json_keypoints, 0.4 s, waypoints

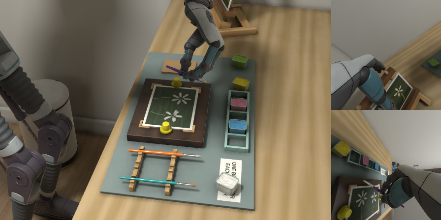R 604 -37 130, -35 -54 -77, 84 -55 0, 3, tips 21 44 153, 34 68 154, 8 67 154. L 636 473 222, 0 0 -100, -100 0 0, 119, tips 21 13 152, 30 -130 154, 6 -130 154. Camera 833 -976 781, -23 74 -63, 96 29 -1
{"right": {"points": [646.7, 27.4, 222.1, 594.6, -30.8, 130.3, 613.9, -43.5, 130.3], "thumb": [21.4, 44.2, 153.1], "index": [33.5, 68.1, 154.0], "middle": [8.4, 67.5, 154.3]}, "left": {"points": [635.7, 472.8, 341.6, 566.2, 472.6, 221.7, 705.2, 472.6, 221.6], "thumb": [21.3, 13.5, 151.9], "index": [29.9, -129.6, 153.6], "middle": [5.7, -130.1, 154.5]}}

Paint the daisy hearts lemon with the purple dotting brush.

{"right": {"points": [597.8, -15.8, 206.5, 545.8, -74.8, 115.4, 562.5, -85.9, 115.2], "thumb": [22.7, 59.8, 148.3], "index": [31.8, 61.6, 152.0], "middle": [8.0, 59.7, 150.8]}, "left": {"points": [636.0, 473.0, 342.5, 566.4, 473.0, 222.6, 705.4, 473.0, 222.5]}}
